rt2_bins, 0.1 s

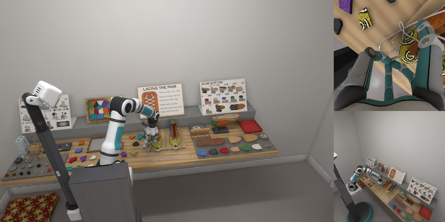R 495 -231 115, 1 19 -98, -21 -96 -19, 0, tips 0 -8 133, 89 -29 145, 6 8 133, -5 2 132, -100 -32 140. Base. Camera -833 -279 1203, 85 -6 -53, -10 -99 -5

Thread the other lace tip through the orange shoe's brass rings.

0 134 120 135 134 137 97 255 128 128 128 128 128 128 128 128 128 128 128 128 128 128 128 128 128 128
